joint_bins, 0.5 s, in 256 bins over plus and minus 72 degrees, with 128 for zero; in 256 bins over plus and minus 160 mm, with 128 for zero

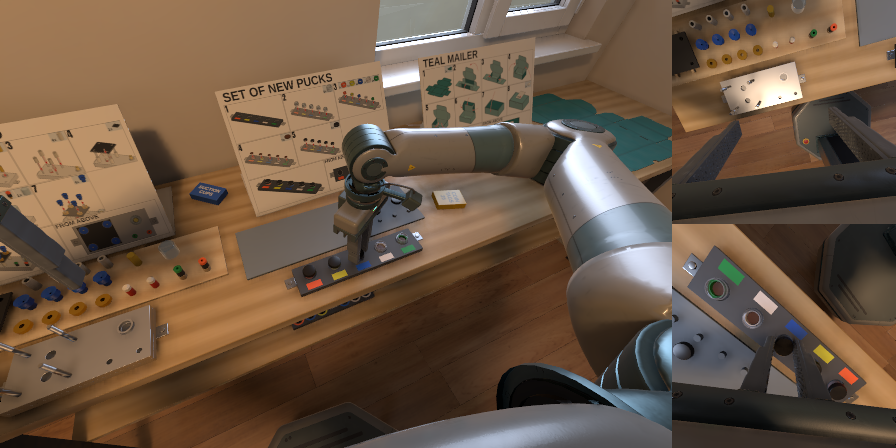R joints 75 43 -82 128 -100 95 44, 465 -179 792, 0 0 -100, -64 77 0, 28. L joints 110 63 -80 136 116 -102 77, 387 296 1015, 0 0 -100, 0 -100 0, 128. Torso joints 593. Camera 127 -22 1315, 62 -19 -76, -29 -96 0

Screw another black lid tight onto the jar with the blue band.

122 126 136 127 127 134 234 33 128 128 128 128 128 128 128 255 128
